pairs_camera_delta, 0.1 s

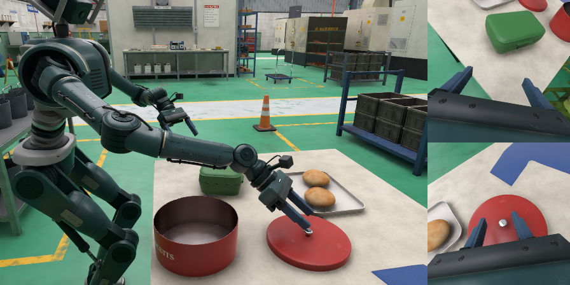R 224 181 734, 73 68 -8, -39 31 -87, 52. L -114 -26 1189, 55 80 -24, -66 25 -70, 104. Camera 488, 0 -94 -34

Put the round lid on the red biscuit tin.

R: position x=+7 y=+21 z=+2 rotation rx=+0.0 ry=+0.0 rz=+0.1 grip=-18 | L: position x=+0 y=+0 z=+0
